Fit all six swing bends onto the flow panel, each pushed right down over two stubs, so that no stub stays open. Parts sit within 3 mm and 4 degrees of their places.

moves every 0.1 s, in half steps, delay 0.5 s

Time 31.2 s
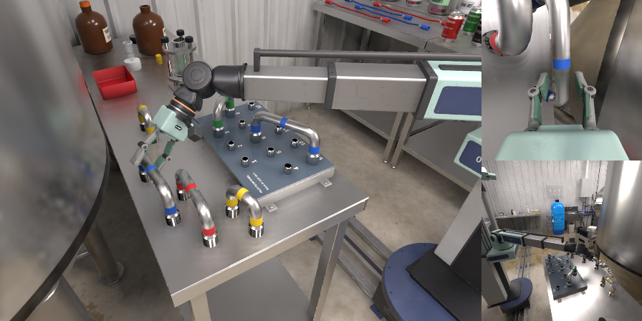C540 R446616390444564447446423465025e502579416

R500472500
R500438500
R500394500
R501370499
R500368500
R500384500
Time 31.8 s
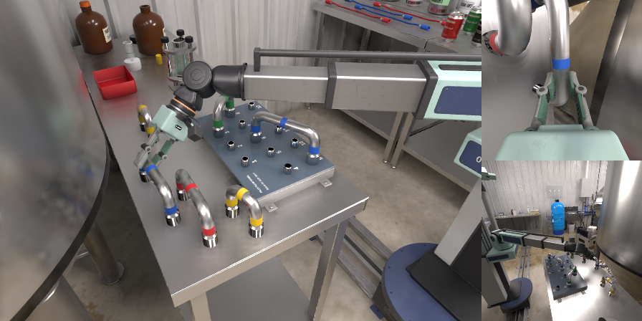C540 R446615390444564447446424465024e502579416

R501420501
hold
hold
hold
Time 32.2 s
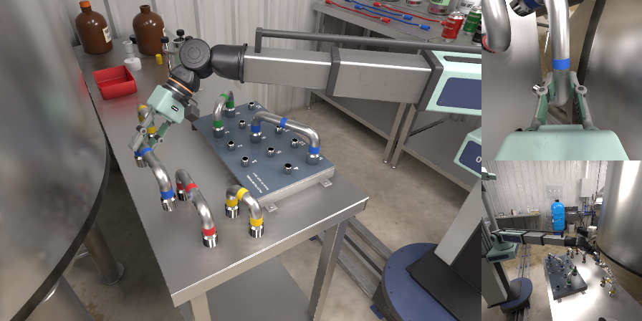C540 R446598390444564448445424465024e502563415

hold
R523494516500496500500
R548490534500492500500
R580482555497486500500
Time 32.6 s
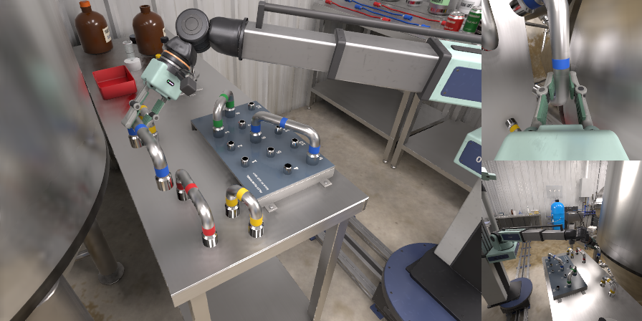C540 R446588390444564448446424465024e502555416

R600478572497484500500
R612478580499480499500
R617476583500480500500
R617476583500478500500
R617478583500480500500
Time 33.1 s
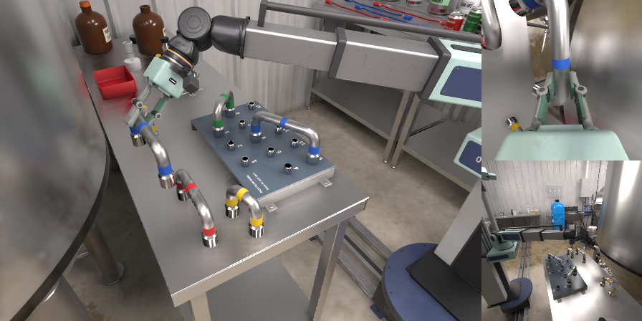C540 R451587394445564446447424463024e507554420

R619478584499478499500
R617478585499480499500
R617476585499478499500
R617476585500480500500
